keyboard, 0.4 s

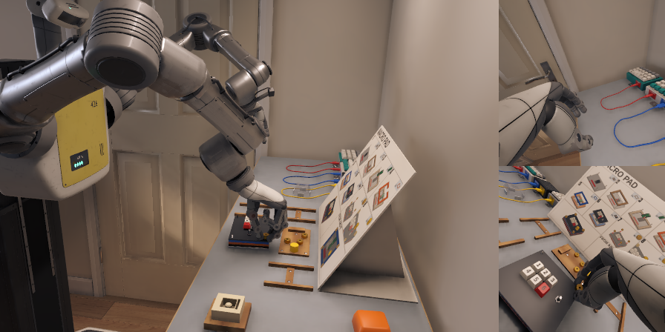R 48 438 859, 0 100 1, 99 0 15, 6, tips 17 39 134, 26 63 135, 6 60 135, -11 46 60. L 59 318 1355, 32 95 6, -2 7 -100, 45, tips 14 -20 134, 26 -81 135, 7 -82 135, -11 -43 71. Base. Camera 481, 1 30 95, 100 -2 0

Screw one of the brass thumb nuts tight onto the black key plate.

R> d1 r15 x6 L> d1
